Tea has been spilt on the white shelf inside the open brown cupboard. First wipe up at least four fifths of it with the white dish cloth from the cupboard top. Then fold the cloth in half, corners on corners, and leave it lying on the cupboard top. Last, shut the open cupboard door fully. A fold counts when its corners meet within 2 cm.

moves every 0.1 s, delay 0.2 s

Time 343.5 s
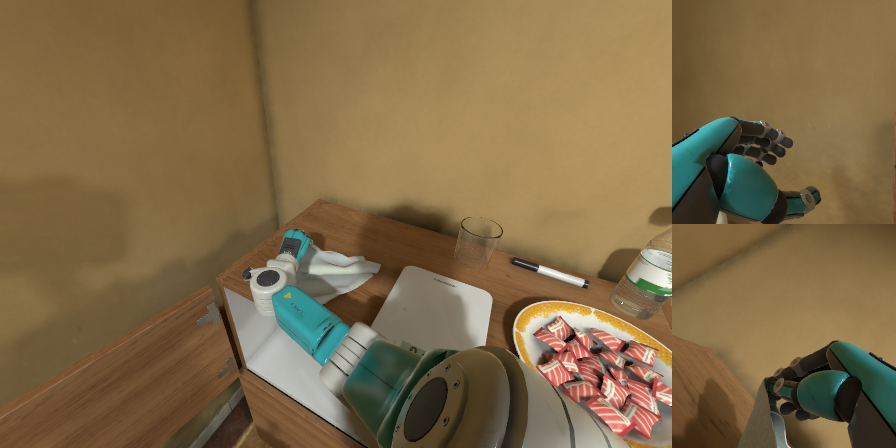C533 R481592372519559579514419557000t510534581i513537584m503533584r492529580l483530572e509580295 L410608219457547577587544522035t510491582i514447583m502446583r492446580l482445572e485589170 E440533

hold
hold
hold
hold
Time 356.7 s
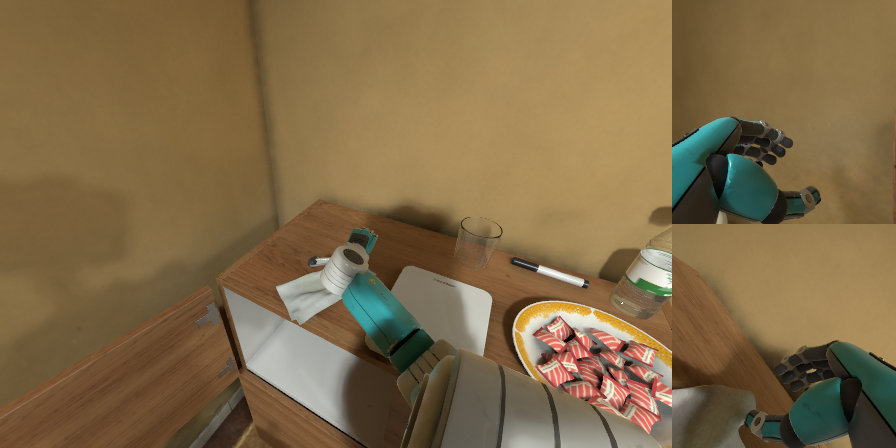C533 R512594369519581556526441576032t511509582i514550583m503551582r492551580l482552572e531583290 L409609219457547577587544522035t510491582i514447583m502446583r492446580l482445572e485589170 E440533

R459491474505502499500
R457494473505504499500
R457497473504505498500
R457500473503505499500
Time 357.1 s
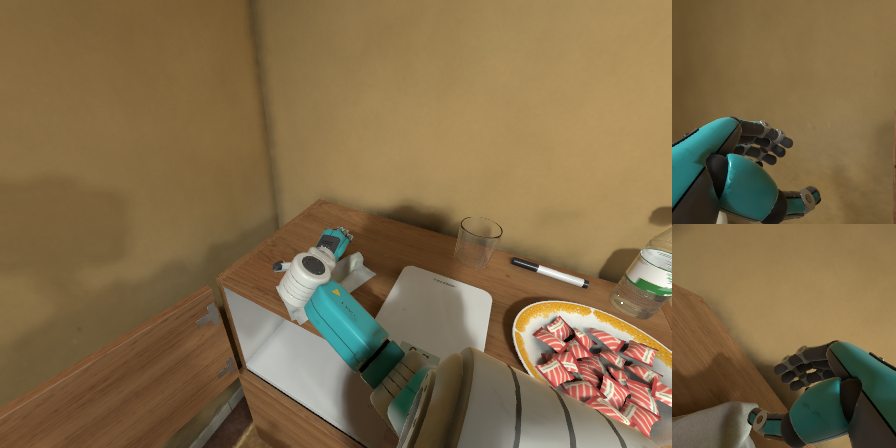C533 R498589360523576561527435571030t510510582i514550583m503551582r492551580l482552572e522586288 L409609219457547577587544522035t510491582i514447583m502446583r492446580l482445572e485589170 E440533

R457502473503506499500
R456503473503507499500
R459503475502506499500
R475502484501503500500
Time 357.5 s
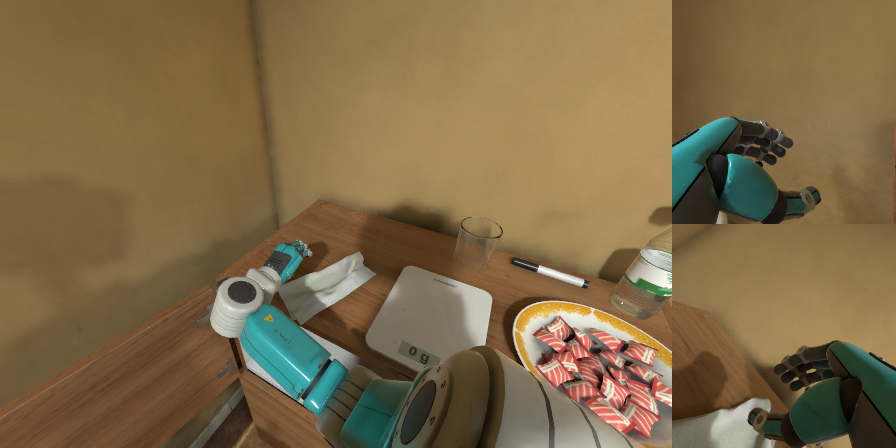C533 R479588349529572562531431566030t510510582i514550583m503551582r492551580l482552572e506587285 L410609219457547577587544522035t510491582i514447583m502446583r492446580l482445572e485589170 E440533

R492500494
R501500499500500500500
hold
R506500501
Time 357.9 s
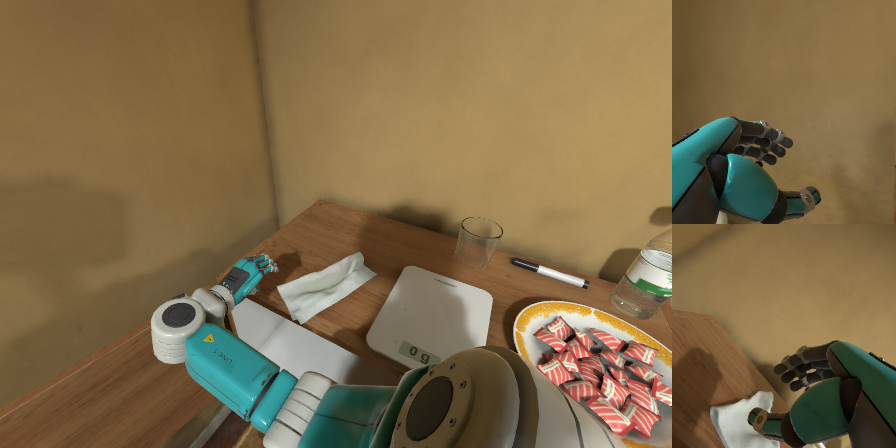C533 R468589343533571562534429562030t510510582i514550583m503551582r492551580l482552572e496584282 L410609219457547577587544522035t510491582i514447583m502446583r492446580l482445572e485589170 E440533

R526499506498497501500e525509505
R548498512496493502500
R559497515495492502500
R559498516495492502500
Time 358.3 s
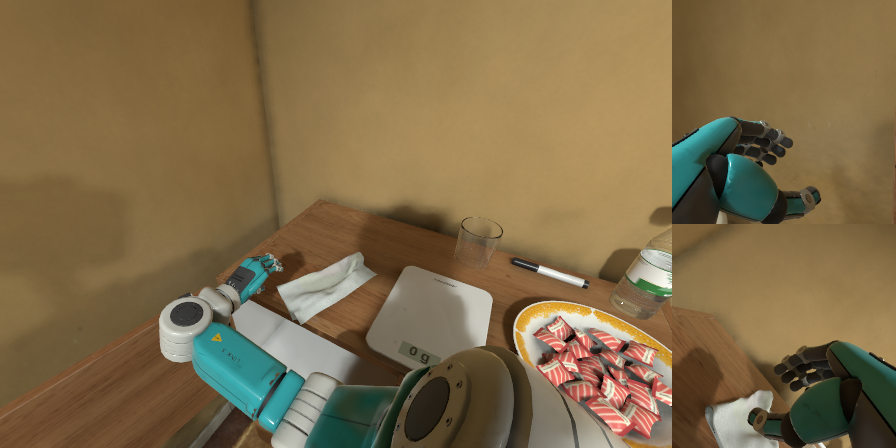C533 R472589344532572562533430563030t510510582i514550583m503551582r492551580l482552572e500586283 L410609219457547577587544522035t510491582i514447583m502446583r492446580l482445572e485589170 E440533

R556500517495494502500
R554501519496495502500
R551503520496497502500
R547505519497498501500
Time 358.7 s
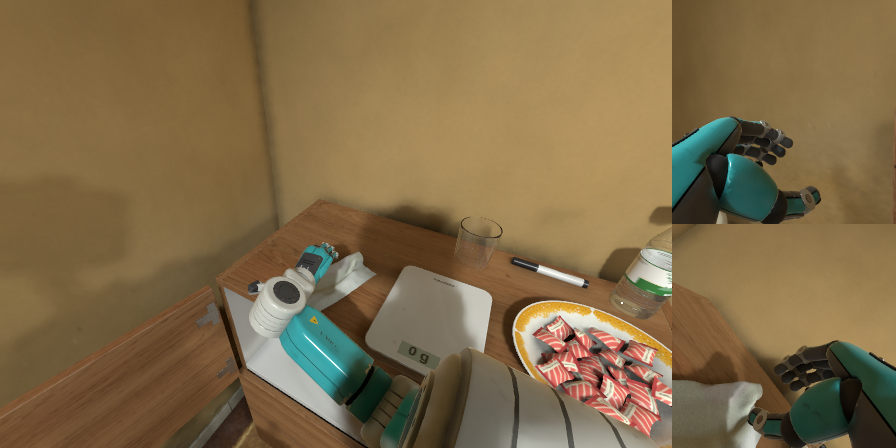C533 R496589351523577559528436572030t510510582i514550583m503551582r492551580l482552572e523589283 L410608219457547577587544522035t510491582i514447583m502446583r492446580l482445572e485589170 E440533

R539508518498499501500e525491502
R531511516498499500500
R523514514
R517515511500500500500
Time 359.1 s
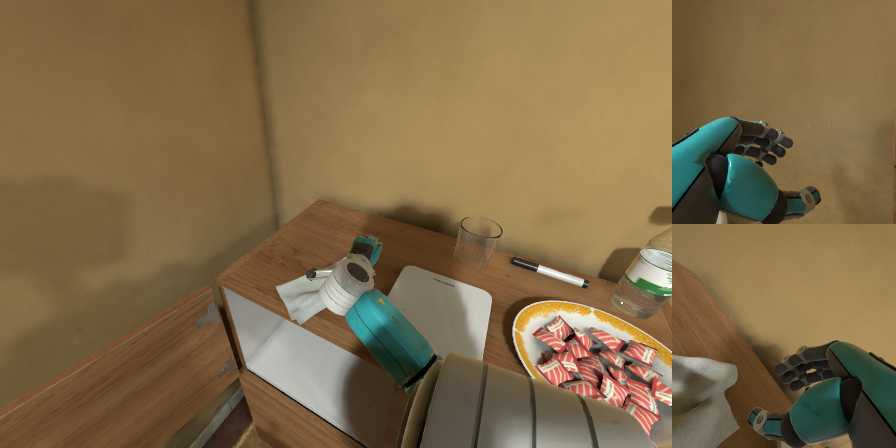C533 R515592359519580557526440576030t510510582i514550583m503551582r492551580l482552572e536586283 L409608219457547577587544522035t510491582i514447583m502446583r492446580l482445572e485589170 E440533

R510509506
hold
hold
hold
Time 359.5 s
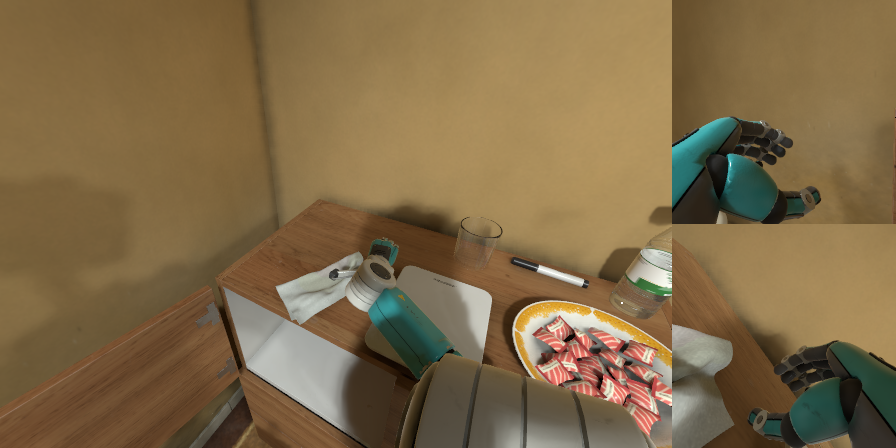C533 R523597364518581556526441577030t510510582i514550583m503551582r492551580l482552572e539584284 L409608219457547577587544522035t510491582i514447583m502446583r492446580l482445572e485589170 E440533

R499502501
R498505504
R498506504
R499505503
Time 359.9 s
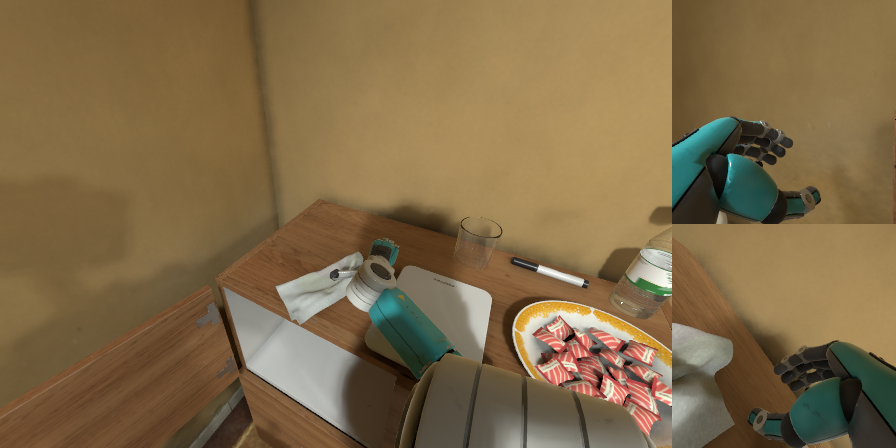C533 R523598364519581556526441577030t510510582i514550583m503551582r492551580l482552572e539584284 L409608219457547577587544522035t510491582i514447583m502446583r492446580l482445572e485589170 E440533

R500505501
R500505500
R498504502
R497501504
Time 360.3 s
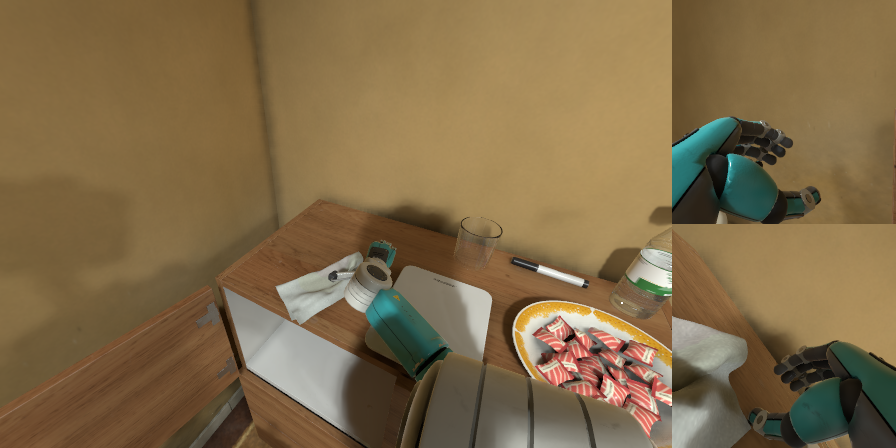C533 R522601366519581556526441577030t510510582i514550583m503551582r492551580l482552572e537584285 L409608219457547577587544522035t510491582i514447583m502446583r492446580l482445572e485589170 E440533

R496500505
R495500506
R496500506
R496500505t501497500
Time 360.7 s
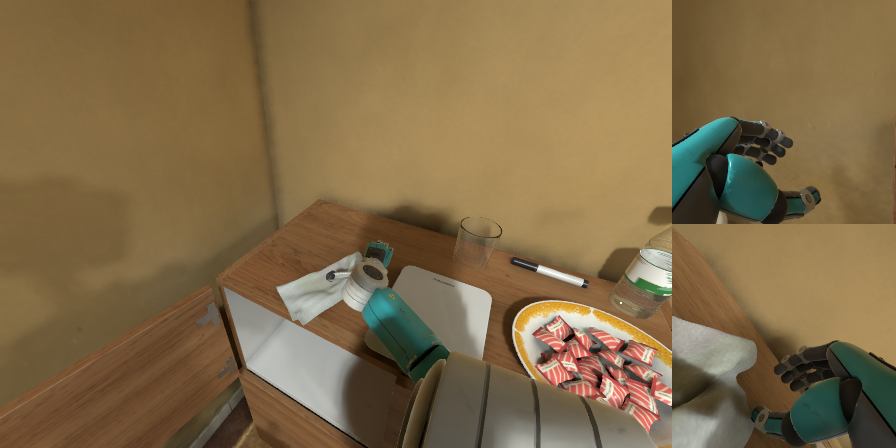C533 R521602368519581556526441577028t510513582i514550583m503551582r492551580l482552572e535584287 L409609219457547577587544522035t510491582i514447583m502446583r492446580l482445572e485589171 E440533

R498499503t501496501
hold
Rt501496501
Rt501496500
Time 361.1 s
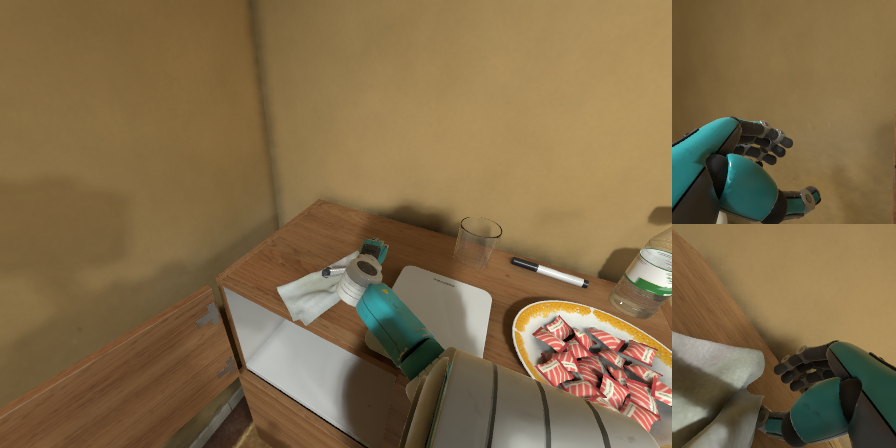C533 R519602370519581556526441577028t510513582i514550583m503551582r492551580l482552572e533584289 L409608219457547577587544522035t510491582i514447583m502446583r492446580l482445572e485589171 E440533

R500500499500499500500t501494500i500502500m500501500r500502500l500502500
R500500500500493500500
R500499500500487500500t501492500i500503500m500503500r500503500l500503500
R499499500500484500500t501491500m500502500
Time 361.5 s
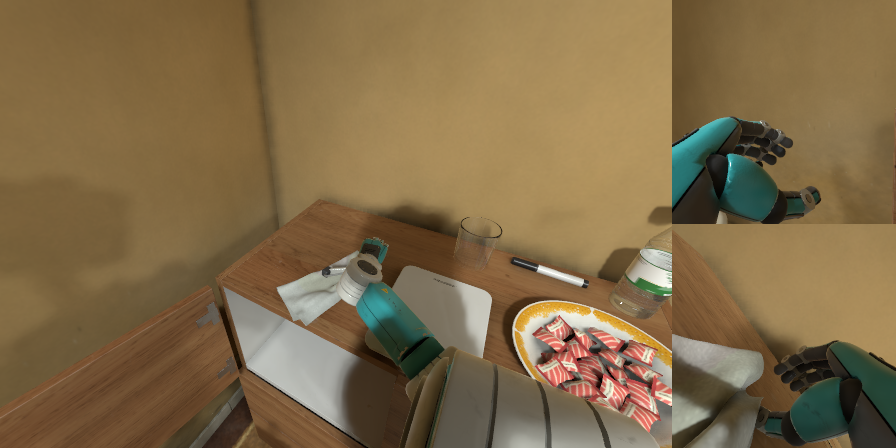C533 R519601370518581556525441577029t510512582i514551583m503551582r492551580l482553572e533584289 L409608219457547577587544522035t510491582i514447583m502446583r492446580l482445572e485589171 E440533

R499499500500483500500t501490500i500502500m500503500r500502500l500502500
R499499500500483500500t501490500
R499499500500483500500t501489500i500502500m500502500r500502500l500502500
R499499500500483501500i500502500
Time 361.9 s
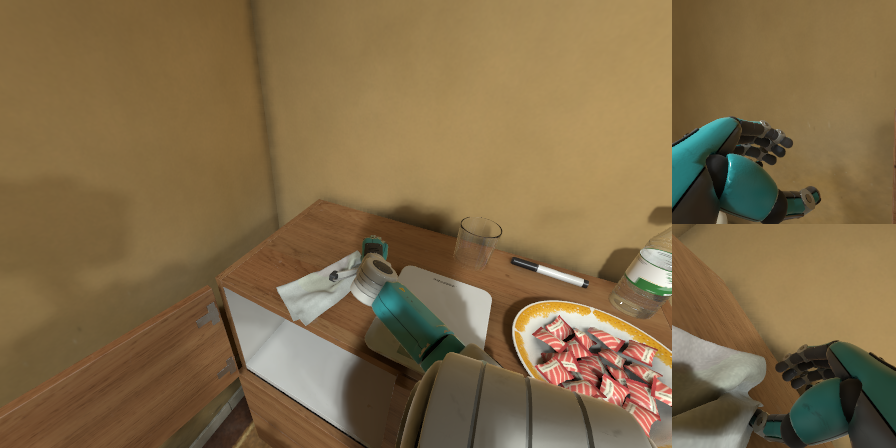C533 R518601371506581558508441581034t510509582i514554583m503554582r492554580l482556572e540581288 L409608219457547577587544522035t510491582i514447583m502446583r492446580l482445572e485589171 E440533

R499499499500483500500t501489499i500503500m500502500r500503500
R498499499500483500500t501489499
R498500499500483500500t501488498i500502500m500503500r500503500l500502500
R499500499500482500500t501489499
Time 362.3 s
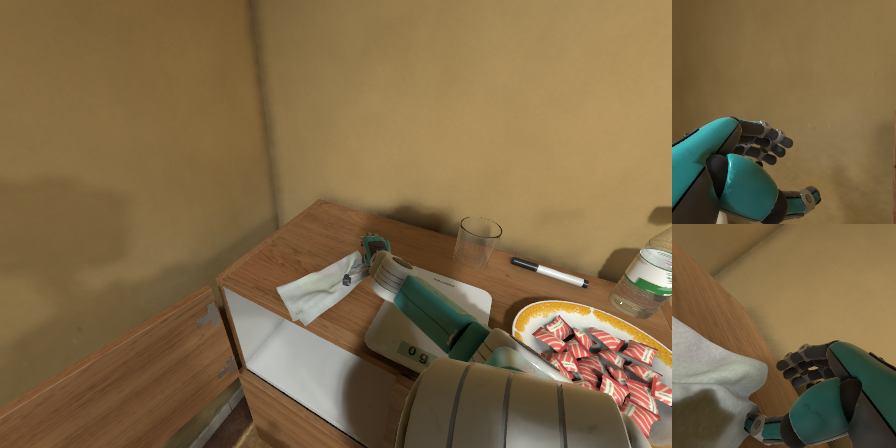C533 R517600371492581558489441580040t510506582i514556583m503556582r492556580l482558572e547576290 L409608219457547577587544522035t510491582i514447583m502446583r492446580l482445572e485589171 E440533

R499500499500483500500i500501500r500501500
R499500499500490500500
R500500499500496501500
hold
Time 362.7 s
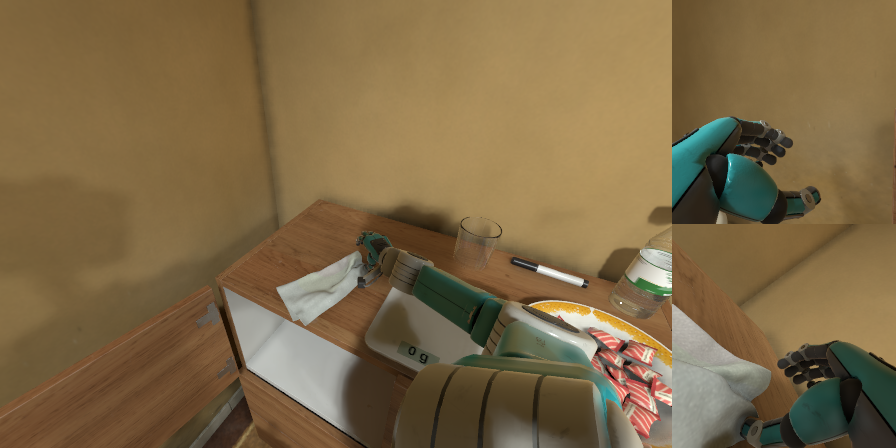C533 R516600371478581554469442575046t510502582i514558583m503558582r492559580l482560572e551568293 L409608219457547577587544522035t510491582i514447583m502446583r492446580l482445572e485589171 E440533

R501501499
Rt500493498
R501500498500500499500
R502495498498500498500
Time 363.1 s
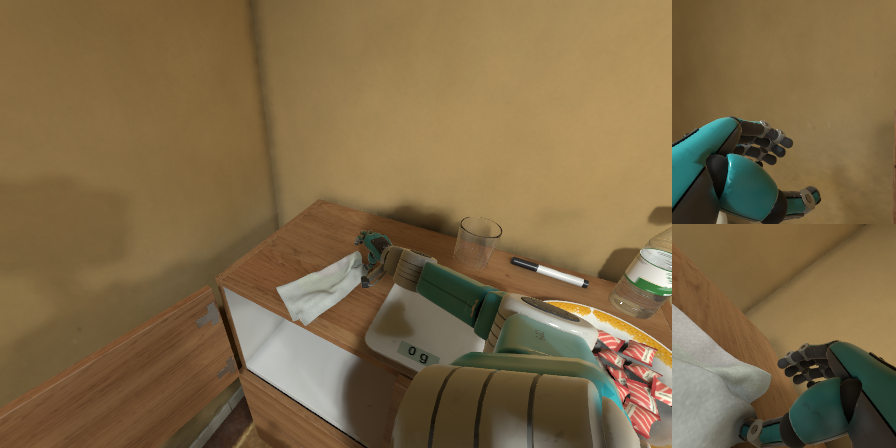C533 R516600372475581553467441574047t511502582i514558583m503559582r492559580l482560572e552567294 L409608219457547577587544522035t510491582i514447583m502446583r492446580l482445572e485589171 E440533

R501490497496499497500t500494499
R500488497494499497500t500501500
R498488497493499497500t500507501m500499500r500499500
R496490497492498496500t500509502i500496500m500498500r500494500l500494500
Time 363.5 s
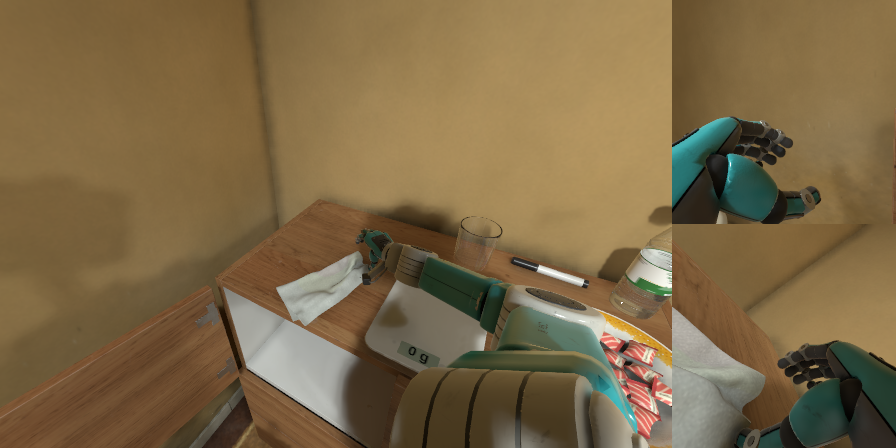C533 R516598371477583550465445576053t510496581i514558583m503559582r492559580l482560572e553563295 L409608219457547577587544522035t510491582i514447583m502446583r492446580l482445572e485589170 E440533

R494492498491498496500t499506501i500499500m500499500r500499500l500498500
R493494500491499496500t500507500i500497500m500498500l500501500
R493495500492499496500t500501500i500501500m500499500r500502500
R492495500492499495500l500501500
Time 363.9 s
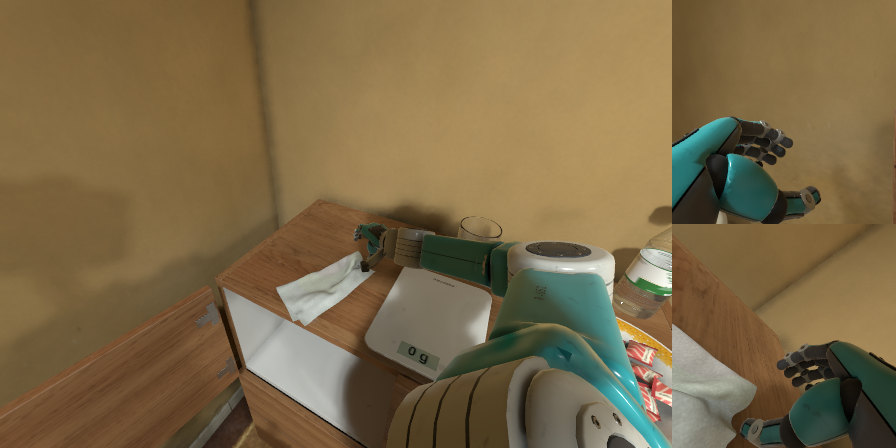C533 R515594370481590539461456581043t510504582i514556583m503557582r492555581l482555572e554551300 L409608219457547577587544522035t510491582i514447583m502446583r492446580l482445572e484589170 E440533

R492494500491498495500
R494495499493498497500
R498498498497499499500
hold
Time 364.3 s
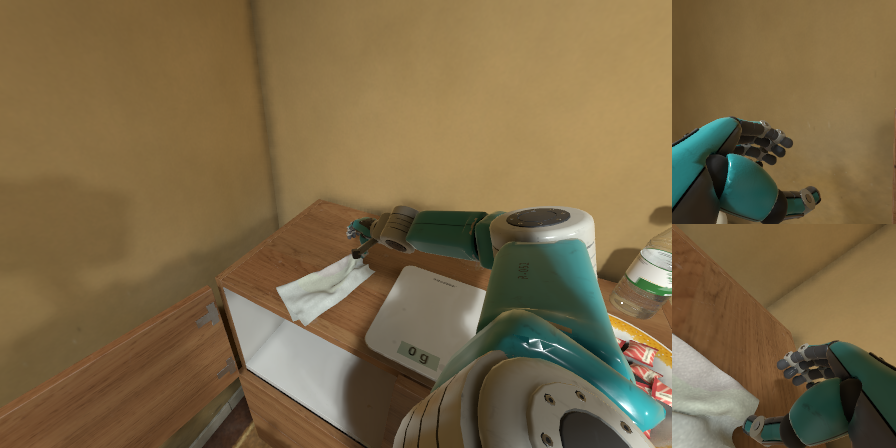C533 R511593371486595527457470585042t510505582i514557583m503556582r492557580l482558572e550545304 L409608219457547577587544522035t510491582i514447583m502446583r492446580l482445572e485589170 E440533

hold
R500503499501504500500t500501500i500499500m500499500r500499500l500499500
R500508499502507501500t500504500i500497500r500498500l500498500
R500510498502507501500t500510499i500494500m500497500
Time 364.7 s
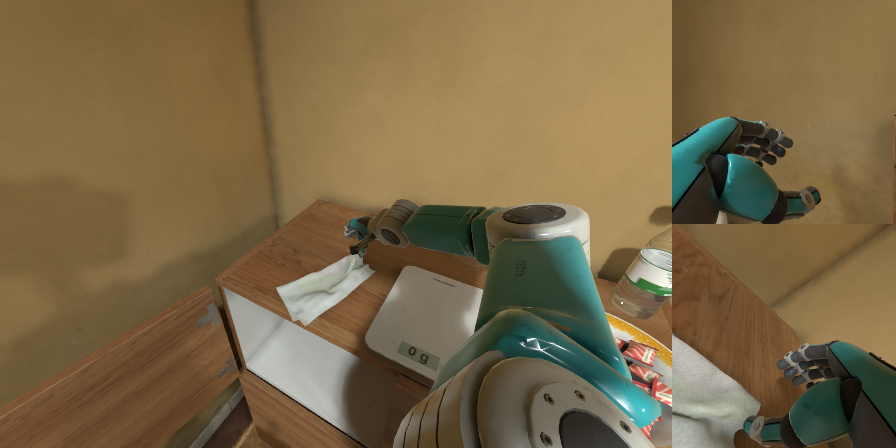C533 R511593370487596524456472585042t510505582i514557583m503556582r492557580l482558572e549545304 L409608219457547577587544522035t510491582i514447583m502446583r492446580l482445572e485589170 E440533

R499509498502506501500t500502500i500498500m500499500r500498500l500499500
R500509498502506501500m500499500
R500508499502505501500i500502500
R500508499501505501500
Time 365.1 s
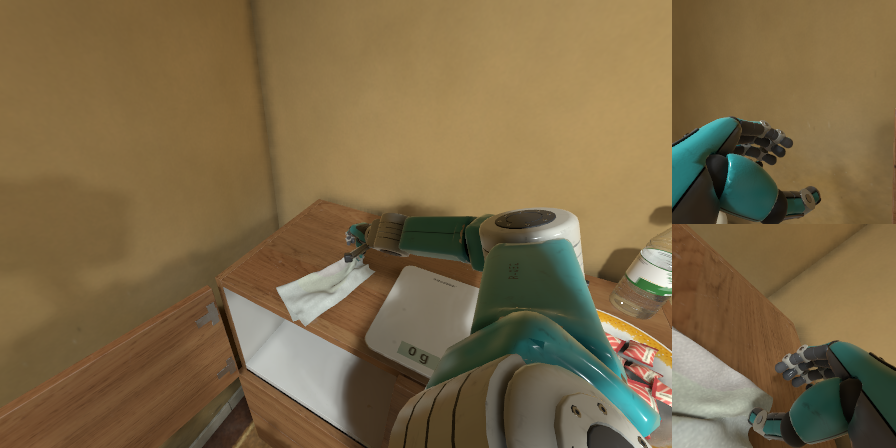C533 R511597371489595528464470588032t510511582i514552583m503554583r492555581l482556572e549547304 L409608219457547577587544522035t510491582i514447583m502446583r492446580l482445572e485589170 E440533

R500508498501504501500e497508500
R500504498501502500500
hold
R501499498
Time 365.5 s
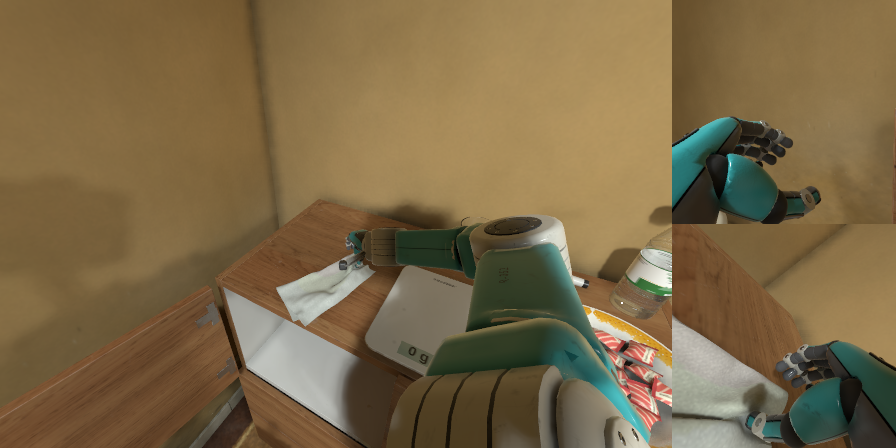C533 R510601371490595531471468590036t510508582i514554583m503554583r492555581l482556572e547550305 L409608219457547577587544522035t510491582i514447583m502446583r492446580l482445572e485589170 E440533

Rr500496500l500496500
Rt500506499i500497500m500498500r500494500l500494500
Rt500502500m500497500r500498500l500498500
Rt500507499i500496500m500498500r500496500l500497500
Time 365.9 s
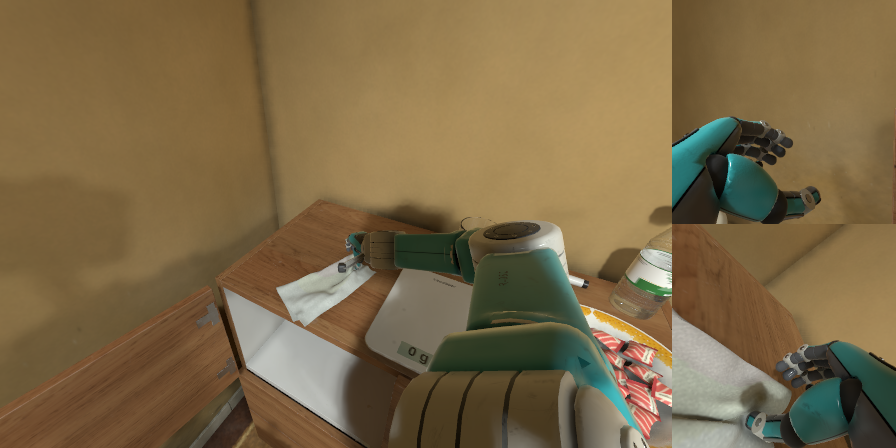C533 R510601371490595531471467590036t510508582i514554583m503554583r492554581l482555572e547550305 L409609219457547577587544522035t510491582i514447583m502446583r492446580l482445572e484589170 E440533

Rt500502500i500497500m500496500r500499500l500499500
Rt500505500m500499500r500496500l500496500
Rt500502500i500496500m500496500
Rt500504500i500497500m500499500r500496500l500496500
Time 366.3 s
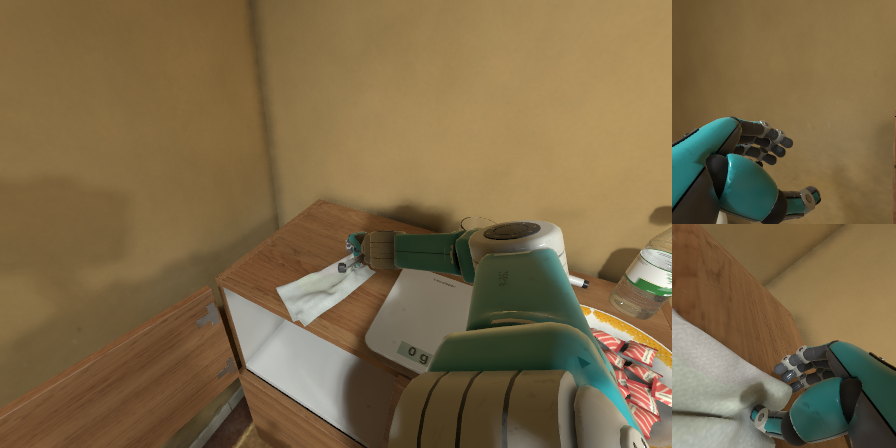C533 R510601371490595531471467590028t510513582i514550583m503551583r492549581l482551572e547550305 L409609219457547577587544522035t510491582i514447583m502446583r492446580l482445572e484589170 E440533

Rt501510497i500494499m500497499r500496500l500496500
Rt501517495i500491498m500495499l500496500
Rt501516495i500491498m500495499r500497500
Rm500495499l500497500
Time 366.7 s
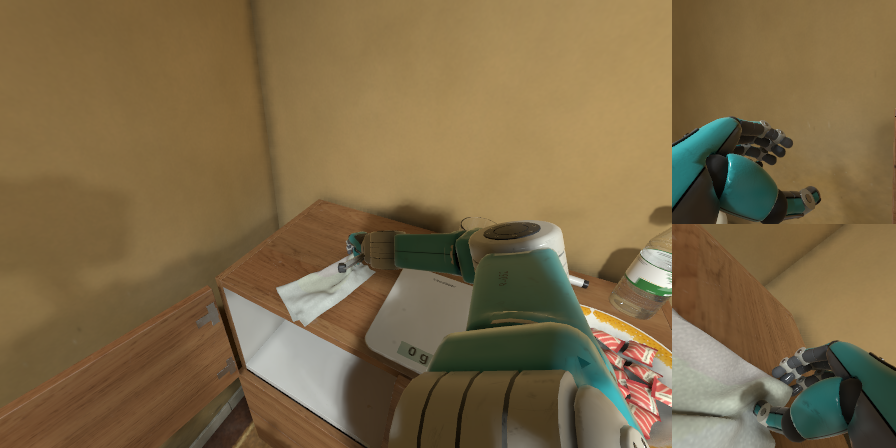C533 R510601371490595531471467590019t510518581i514546582m503548582r492545581l482546572e547550305 L409609219457547577587544522035t510491582i514447583m502446583r492446580l482445572e484589170 E440533

Ri500495499m500496499r500497500l500497500
Rt500505499m500496500r500496500l500496500
Rt501506498i500494498
Rm500497500r500497500l500498500
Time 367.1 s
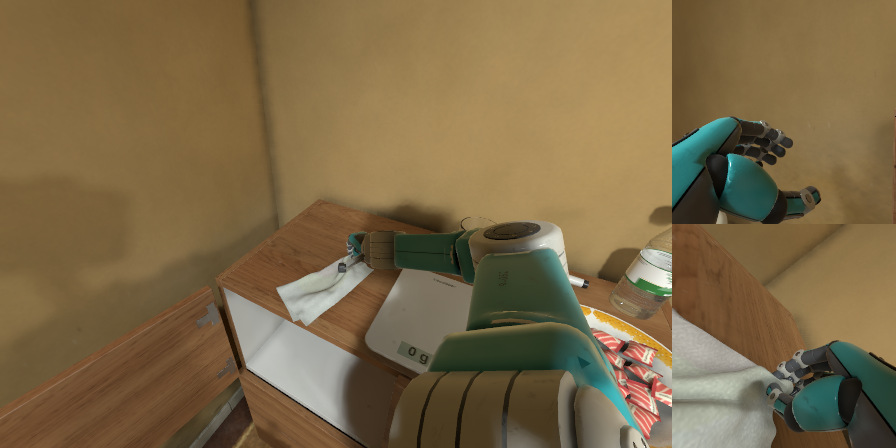C533 R510601371490595531471467590001t511530578i514540581m503543581r492542581l481543572e547550305 L409609219457547577587544522035t510491582i514447583m502446583r492446580l482445572e484589170 E440533

Rt501507497i500493498m500496499r500497500l500498500
hold
Rt500508497i499492498l500498500
Rm500496499
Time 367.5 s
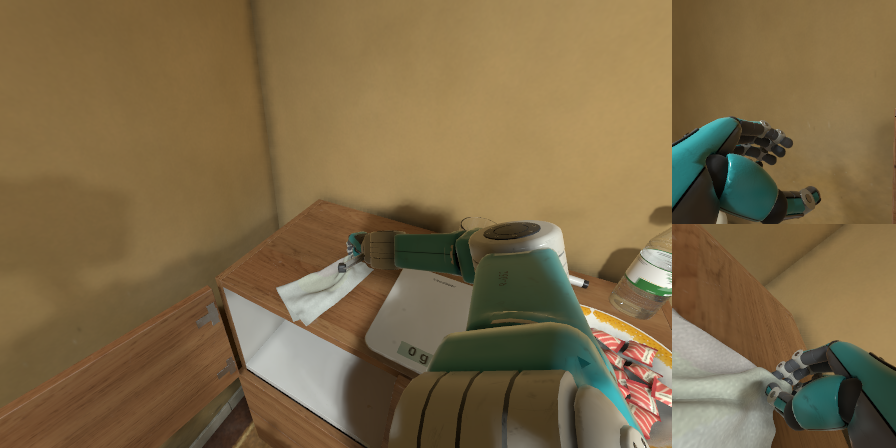C533 R510601371490595531471467590000t511531579i514540582m503541582r492538581l481539572e547550305 L409609219457547577587544522035t510491582i514447583m502446583r492446580l482445572e484589170 E440533

Rr500499500
R498499500503501501500t501509496i500491497l501498500
R494499502505501502500m500496498r500498500
R491498502506500502500t501510495i500490496
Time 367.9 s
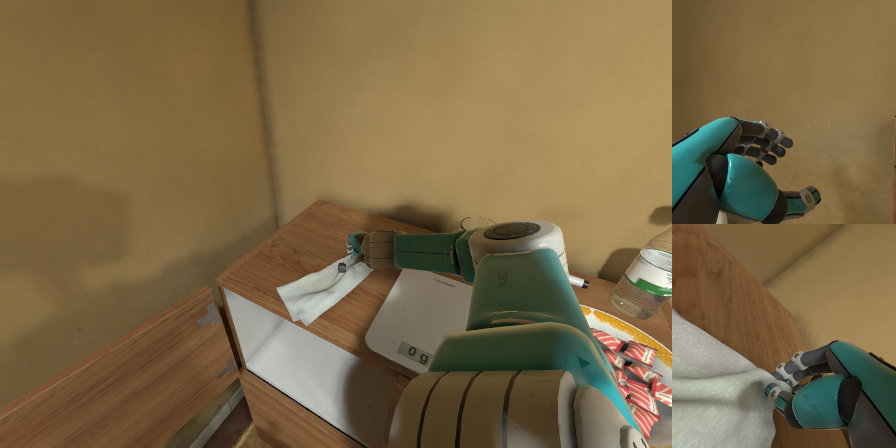C533 R510601371490595531471467590000t511530579i514540583m502540582r492536581l481538572e547550305 L409609219457547577587544522035t510491582i514447583m502446583r492446580l482445572e484589170 E440533

R491498502506500502500m501495498
R491498502506500502500
R491498502507499502500
R492499502507499502500
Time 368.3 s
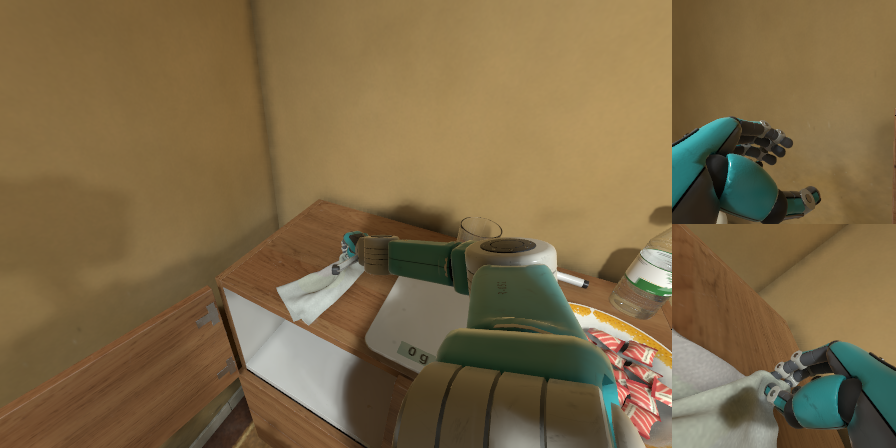C533 R507601372488592538473460587000t512530580i515539583m502540582r492534581l482536572e546556304 L409609219457547577587544522035t510491582i514447583m502446583r492446580l482445572e484589170 E440533

R492499502506500502500
hold
hold
hold
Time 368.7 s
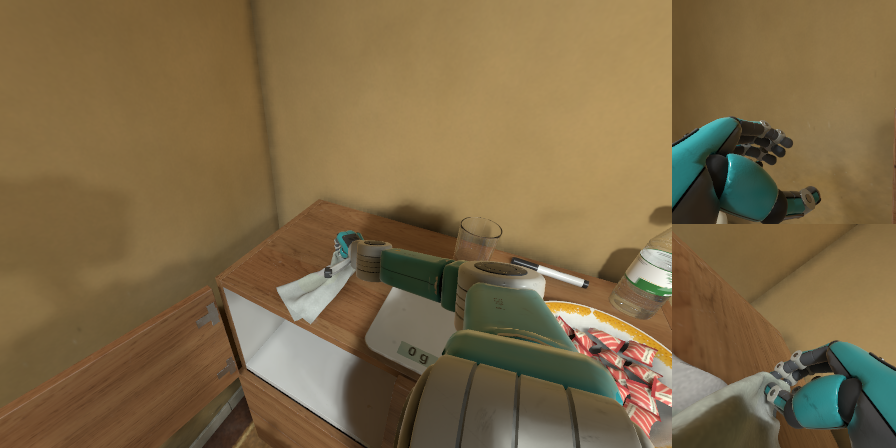C533 R503601374485587547474451583000t512530579i515539583m503540582r492534581l482536572e544562302 L409609219457547577587544522035t510491582i514447583m502446583r492446580l482445572e484589170 E440533

hold
hold
R500497499t500509496i498491497
Rt499501499i499496498m500498499r500504500l499503500
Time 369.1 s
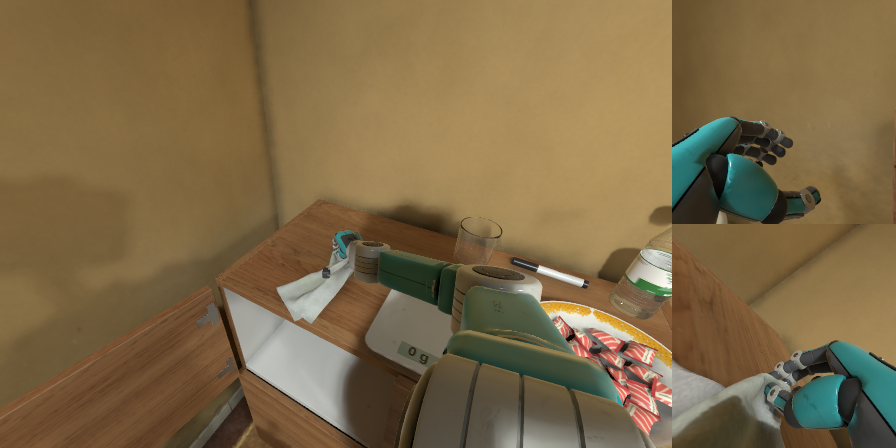C533 R503601374485587547474450583000t512530579i515539583m503540582r492534581l482536572e543563302 L409609219457547577587544522035t510491582i514447583m502446583r492446580l482445572e484589170 E440533

R500497499t498493502i499500500m500501500r500506500l499506500
R500496499t498487502i500505500m499505500r500507500l500508500
R500496499t499486502i500507500m499506500r500507500l500506500
R500496499m500505500r500507500l500506500
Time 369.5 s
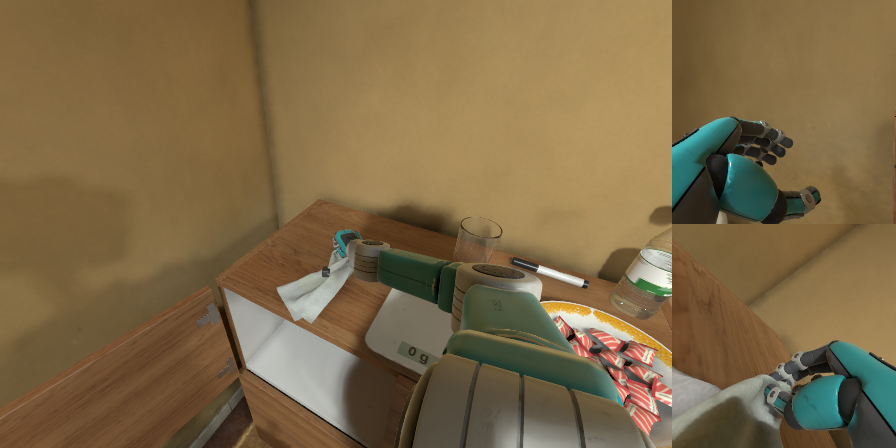C533 R503600374485587547474450583001t511529580i514539582m503540582r492537581l482538572e543562302 L409609219457547577587544522035t510491582i514447583m502446583r492446580l482445572e484589170 E440533

R500495499t500494500i500505500m500504500r500507500l500506500
R501493498t500495500i500505500m500505500r500507500l500507500
R502488498
R503484498501500501500t500497500i500503500m500503500r500503500l500504500
